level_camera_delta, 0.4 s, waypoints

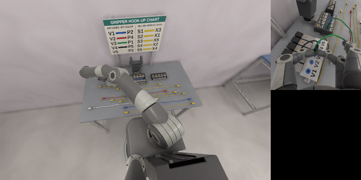R -223 811 643, 70 65 31, 43 -4 -90, 5, tips 0 -17 159, 30 94 177, 0 11 161, -30 94 177. Base. Camera 1762, 0 86 52, 100 0 0

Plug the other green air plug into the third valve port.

R501511501502498498495t500511494i500496501m500484490r500496501 B500500500
